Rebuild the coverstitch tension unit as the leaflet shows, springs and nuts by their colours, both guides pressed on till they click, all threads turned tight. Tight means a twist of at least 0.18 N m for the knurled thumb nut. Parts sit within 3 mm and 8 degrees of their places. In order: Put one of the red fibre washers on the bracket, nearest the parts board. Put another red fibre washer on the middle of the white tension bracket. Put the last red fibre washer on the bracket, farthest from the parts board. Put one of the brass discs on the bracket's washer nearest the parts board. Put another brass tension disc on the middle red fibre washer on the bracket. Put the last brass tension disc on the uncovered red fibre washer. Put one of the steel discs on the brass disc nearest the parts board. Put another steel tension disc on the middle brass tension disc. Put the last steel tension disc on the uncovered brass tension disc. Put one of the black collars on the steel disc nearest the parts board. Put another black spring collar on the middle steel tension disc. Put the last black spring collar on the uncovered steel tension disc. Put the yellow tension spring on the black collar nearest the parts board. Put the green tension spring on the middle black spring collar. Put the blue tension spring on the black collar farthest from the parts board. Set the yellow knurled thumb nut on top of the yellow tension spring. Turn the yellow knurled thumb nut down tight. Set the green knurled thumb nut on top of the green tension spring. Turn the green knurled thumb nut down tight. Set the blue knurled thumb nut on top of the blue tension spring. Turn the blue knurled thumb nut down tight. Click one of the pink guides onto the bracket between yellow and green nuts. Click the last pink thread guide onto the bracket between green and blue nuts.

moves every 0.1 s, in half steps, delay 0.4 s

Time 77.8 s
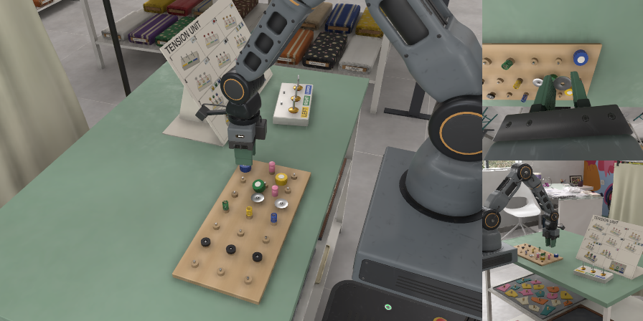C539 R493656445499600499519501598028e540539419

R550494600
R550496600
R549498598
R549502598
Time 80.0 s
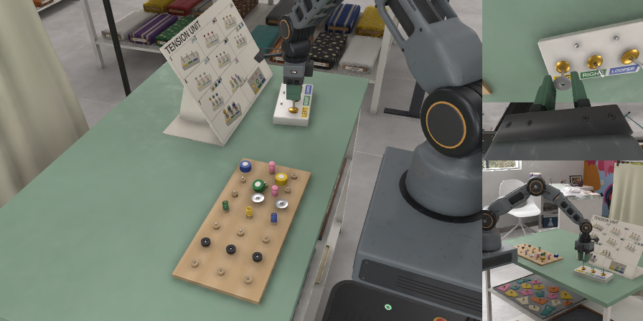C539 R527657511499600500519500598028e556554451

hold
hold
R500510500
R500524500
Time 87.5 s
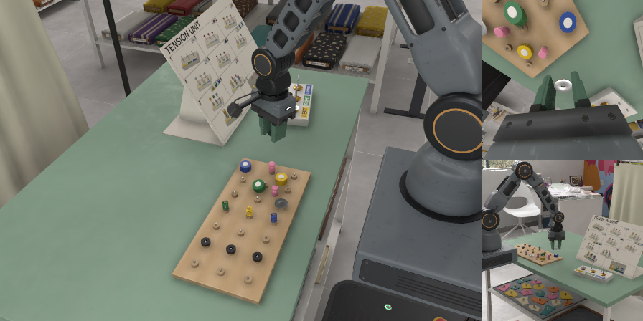C539 R509653462499600499439500579029e548536425

R529498602500534500500
R531500601500534500500
R531502601500534500500
R531504601502534499500
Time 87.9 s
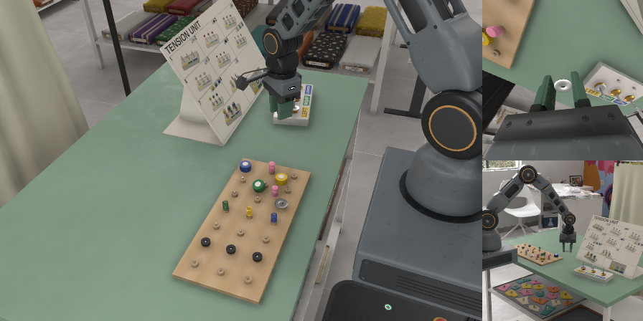C539 R516651483499600499460500592029e552540435

R530506599502534499500
R528508596502534499500
R526512588500534500500
R518518563500532500500
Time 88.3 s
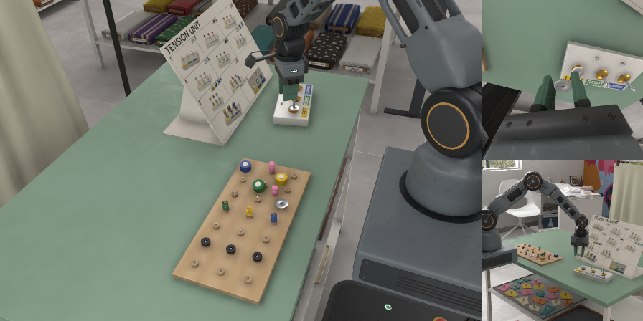C539 R522651505499600499484501599029e555548445

R512522537502528499500
R503514514502518499500
R500506504
hold
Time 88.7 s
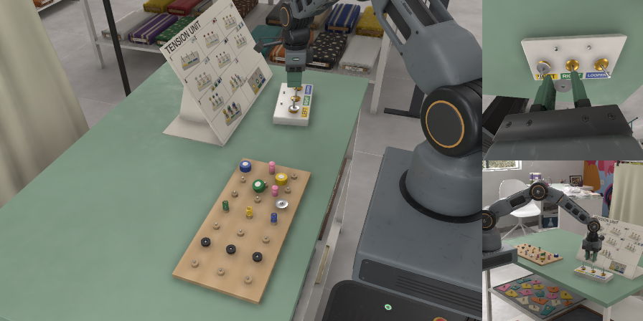C539 R528653524499600499509501600029e557559456

R500500500
hold
R500502500
R500504500501500502500
R498508501
R500510500
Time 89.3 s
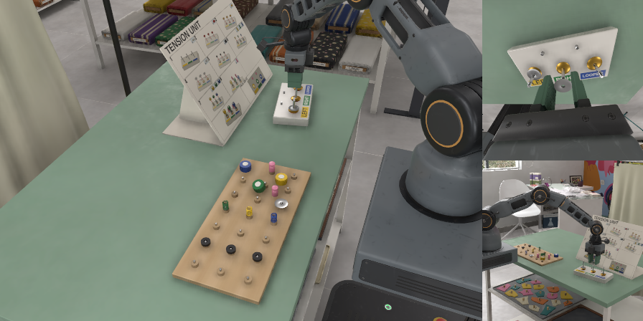C539 R529656527499600500519500598029e558564459

R500510500
R500508500
R500506500
hold
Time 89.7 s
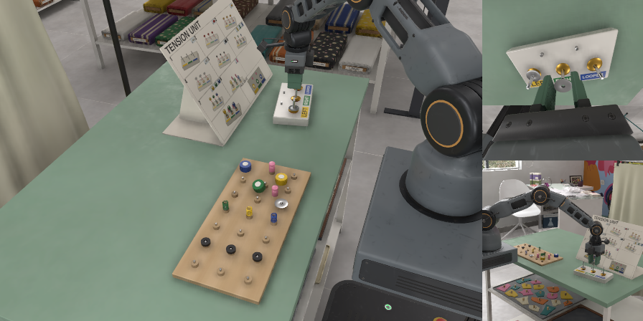C539 R529657527498600500519500598029e558565459

hold
R500498500
hold
hold
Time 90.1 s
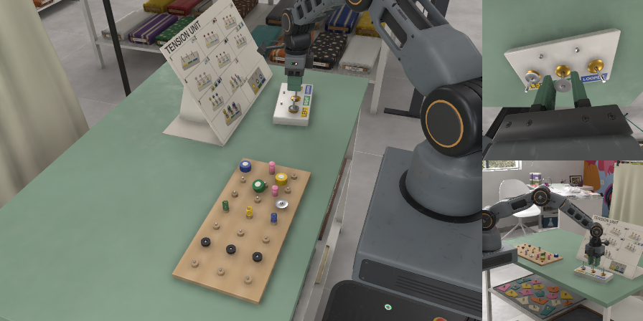C539 R529659527499600500519500598029e558566459

R500512500
R500524500
R500534500
R500534500
R500530500
R500520500500500500510
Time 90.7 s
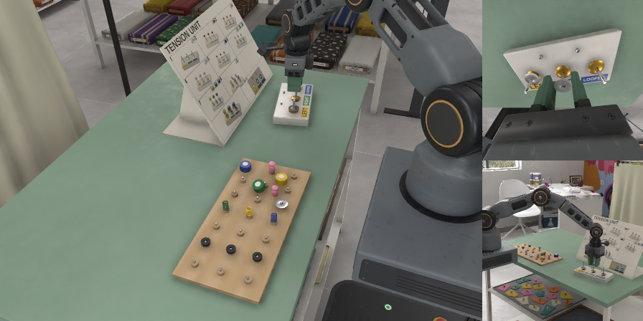C539 R529660527499600500519500598029e557566459

R500510500500500500509
R500502500
hold
hold
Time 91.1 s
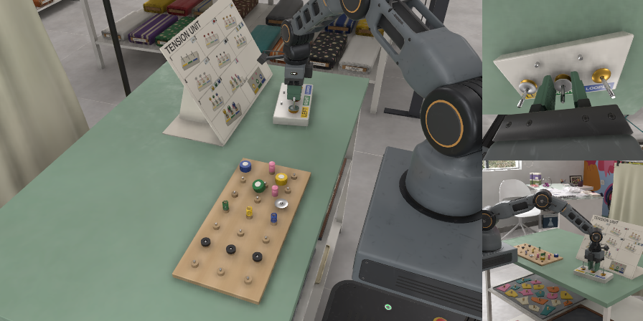C539 R529666527499600500519500598029e557570461

hold
R500494500
R500468500
R500438496
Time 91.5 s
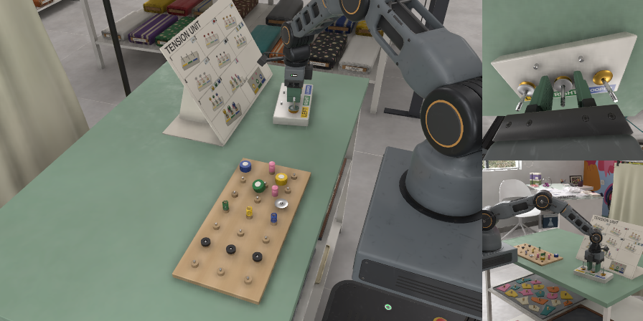C539 R529667527499600500519500598038e557571461

R496426475500504500500
R491434451500508500500
R486456422500508500500
R484476401499508498500
R483490390499510498500
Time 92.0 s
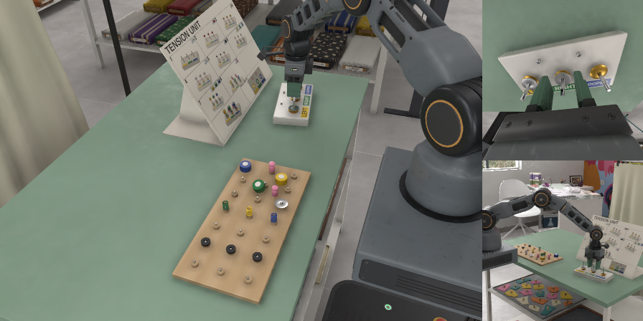C539 R529663527498600500519500598038e557567460

R482494388500510500500
R482498388498508501500
R482500388498508501500
R481500391499510498500
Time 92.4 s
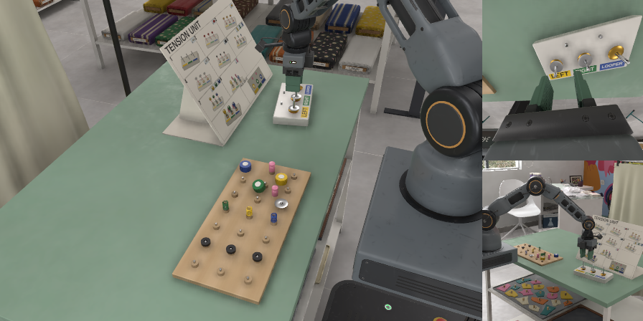C539 R526651512499600501525500597038e557552450

R481502391499510498500
R481504391498508501500
R483506390498508501500
R483506390498510501500
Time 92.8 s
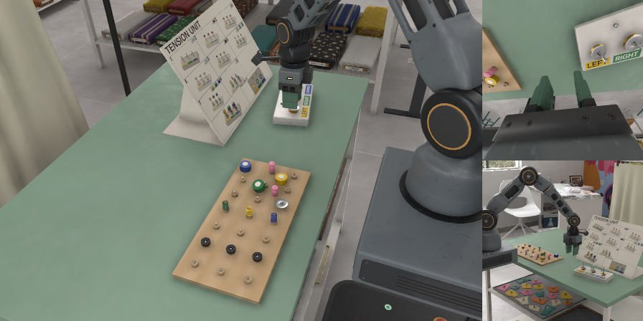C539 R523650492499600501530500595038e556541438

R481508391500510500500
R481510391499508498500
R481512391497508499500
R482516393498510501500
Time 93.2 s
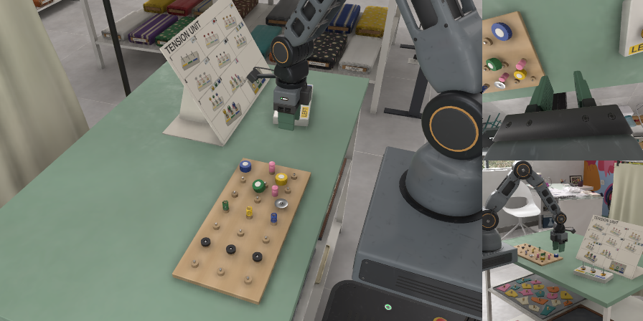C539 R519651466499600501538500593038e554534427

R481522395498510501500
R481530400498508501500
R485536411500508500500
R490540440500508500500
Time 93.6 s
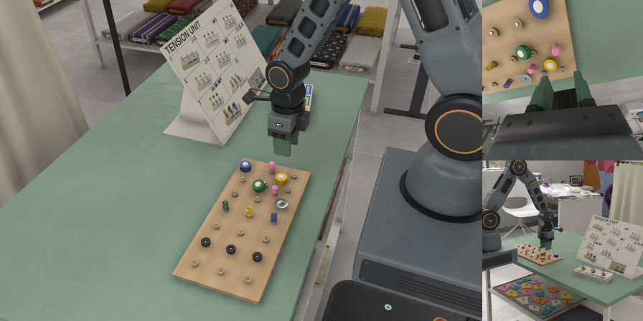C539 R516653446500600501543499590038e552531417

R495538469498508501500
R497524490
hold
R497500499
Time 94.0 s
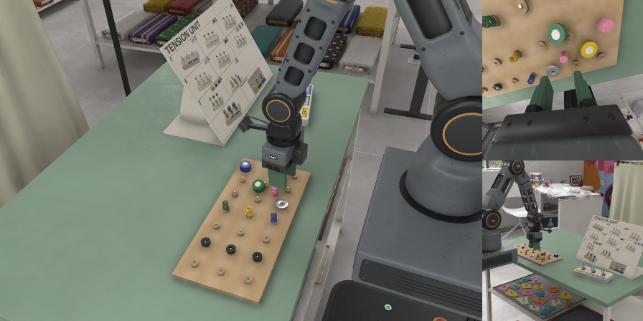C539 R512659423500600501550500587038e545532409

hold
R500502500
R500512500
R498522501
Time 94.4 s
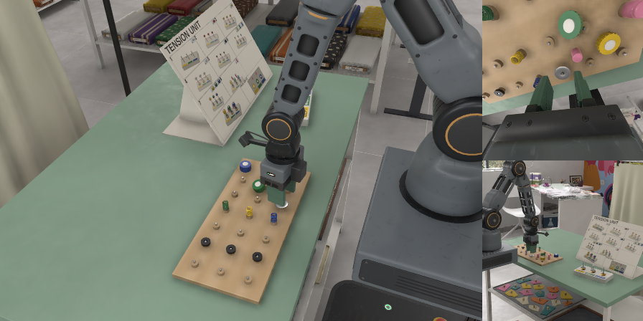C539 R511664418499600500553500585038e541535408

R498528501
R500526500
R500520500
R500514500
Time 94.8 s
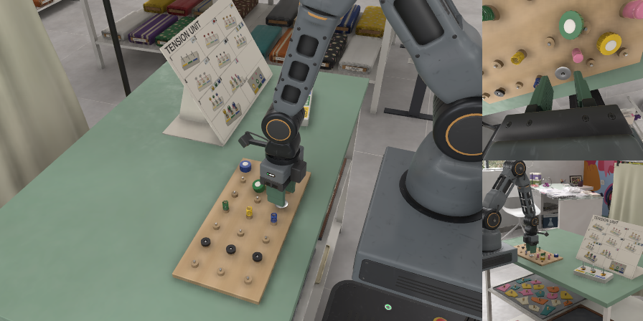C539 R511664418499600500553500585038e540535409

hold
hold
R500500500
R500500500500500500485
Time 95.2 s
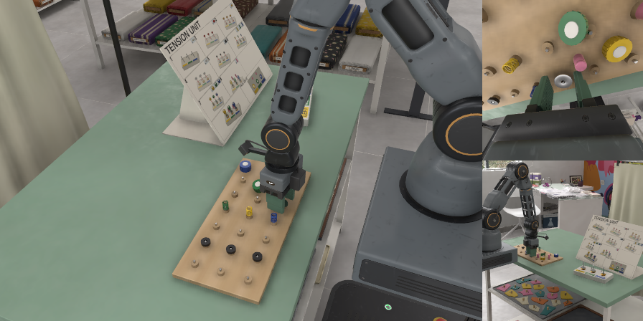C539 R511670418499600500553500585038e536539410

hold
hold
hold
hold
hold
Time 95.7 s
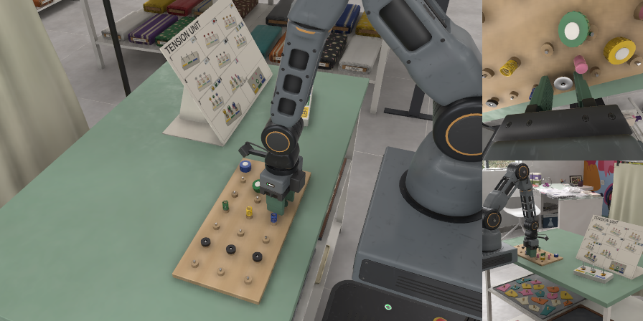C539 R511671418499600500553500585038e535540410

R501488502
R501468506500498500500
R505450527500494500500
R511444557500492500500
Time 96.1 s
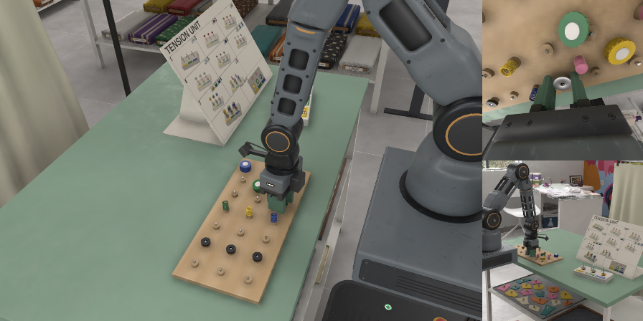C539 R511671418499600500553500585028e535540410

R514452582500492500500
R517462597500492500500
R518472603502492499500
R520478606502492499500
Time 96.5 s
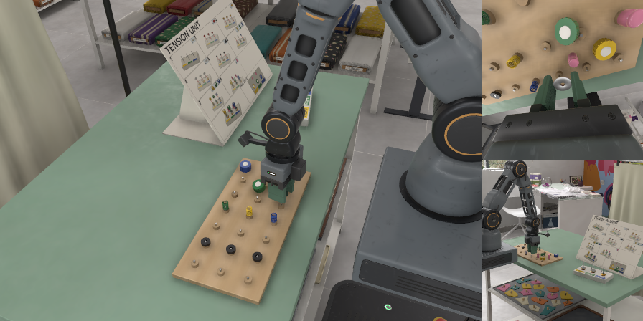C539 R511663422499600500550501586028e540536410

R518484607501492497500
R519486609501492497500
R519488609502492499500
R519490609501492502500
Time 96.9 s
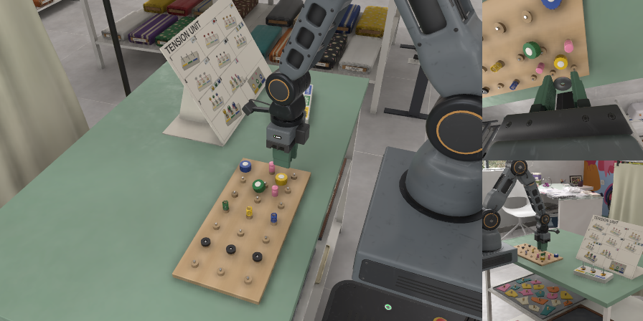C539 R515656442499600500545501589028e549532417

R519492609500492500500
R519494609502492499500
R519496609502492499500
R519498609502492499500
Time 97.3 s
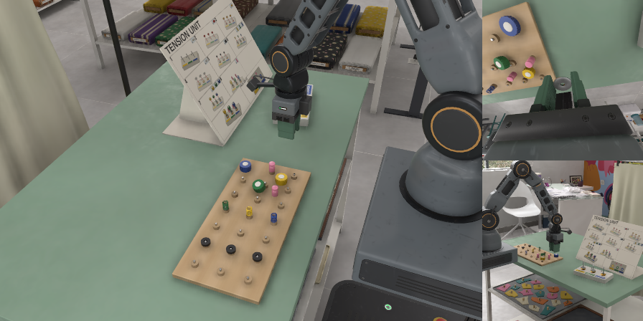C539 R519653465499600500540501592028e553534426

R519498609502492499500
R519498609502492499500
R518500607501492502500
R519502609501492502500
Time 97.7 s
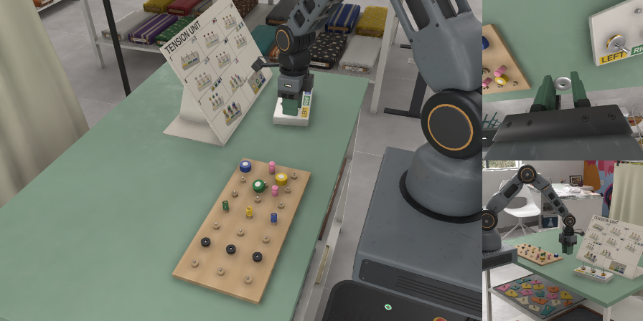C539 R523651487499600500535501594028e556540436

R521504608502494499500
R521506608502492499500
R517508606500492500500
R515512602501492502500
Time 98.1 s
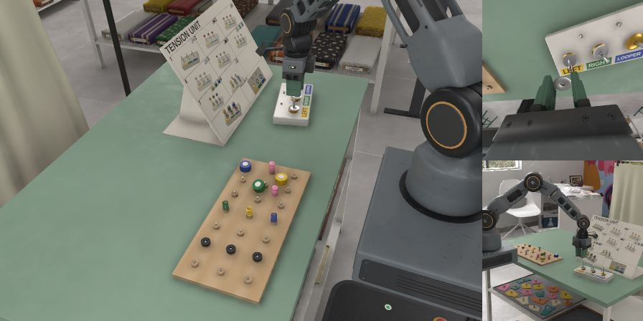C539 R527651510499600500529501596028e557549448

R513516583503494501500
R510522555502494499500
R505518527502494499500
R501512511
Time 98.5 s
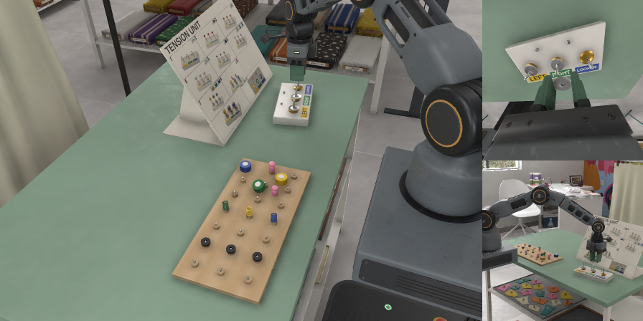C539 R531652532499600499523501597028e559564459

R499502503
hold
hold
hold
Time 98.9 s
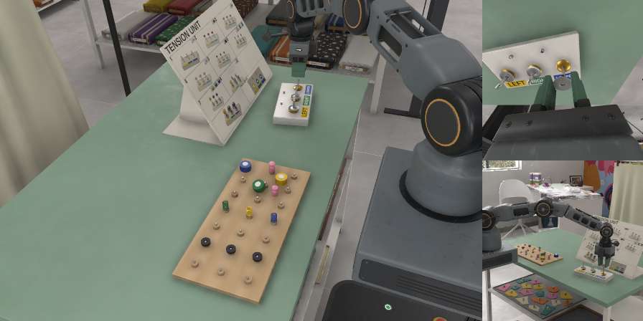C539 R533656542499600500519500598028e560580465

R500502500
R498504501498500501500
R498508501
R500510500
R502510499
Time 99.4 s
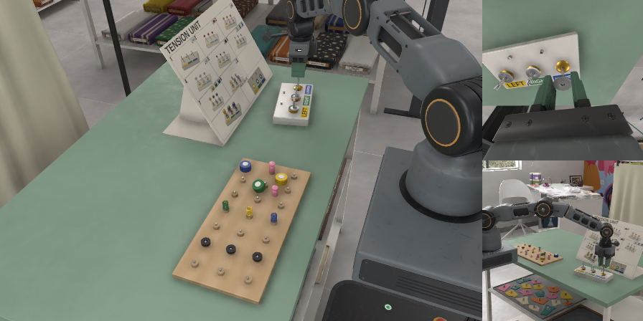C539 R533656542499600501519500598028e560581466

R500508500
hold
hold
hold
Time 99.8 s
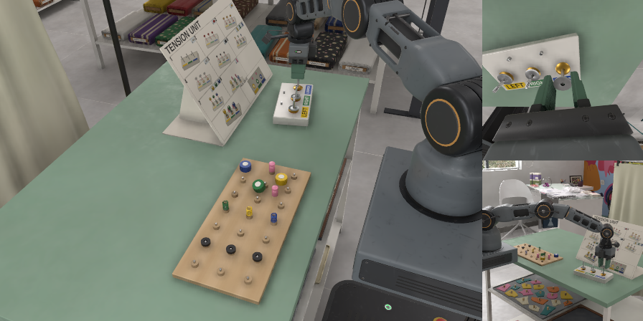C539 R533657542499600500519500598028e560582466

R500512500
R500524500
R502534499
R500534500
R500528500
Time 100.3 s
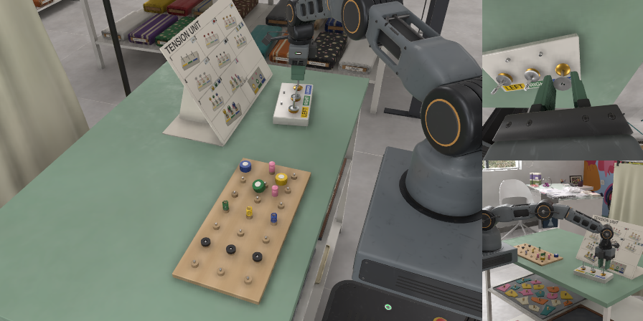C539 R533658542499600500519500598028e560583466

R500520500500500500510
R500510500500500500507
hold
hold
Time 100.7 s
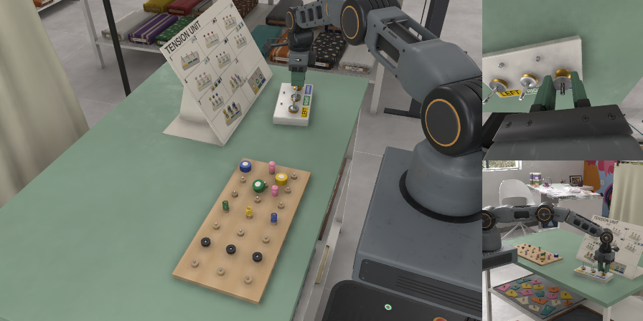C539 R533664542499600500519501598028e560587467

hold
hold
R500494500
R500468500
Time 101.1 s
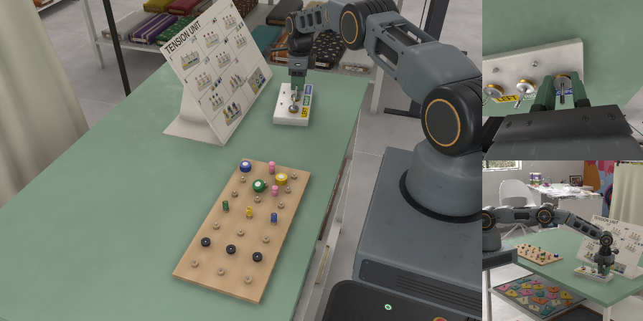C539 R533667542499600500519501598028e560589467

R498438496
R494422483
R484426463500500500493
R472450436
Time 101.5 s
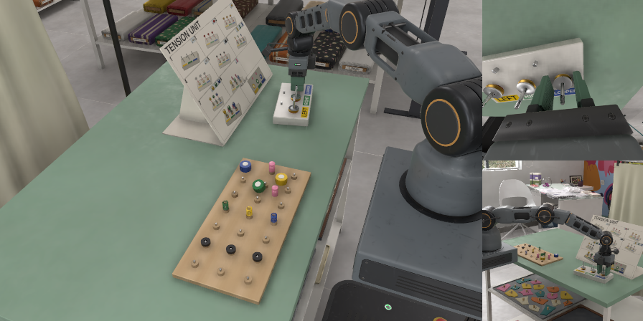C539 R533667542499600500519501598035e560589467

R462474412
R459490400
R458492398
R458496398
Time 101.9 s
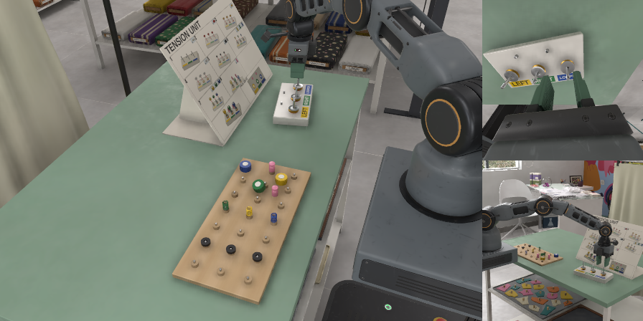C539 R531653539498600500519500598035e559575464

R458496398
R458498398
R459498400
R459500400
